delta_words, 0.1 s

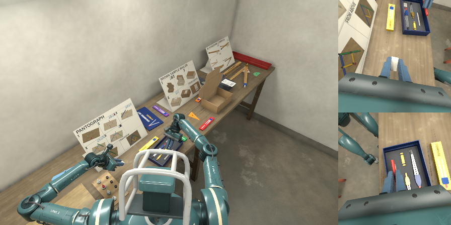R -4 1037 820, -32 84 -45, -82 -1 57, 8. L -287 1019 696, 48 76 44, 68 -1 -73, 19. Base. Camera 1112, 0 67 75, 100 0 0

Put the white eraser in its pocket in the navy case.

R left 3 down 12 away 2 open 1 L right 0 close 4 B500500500
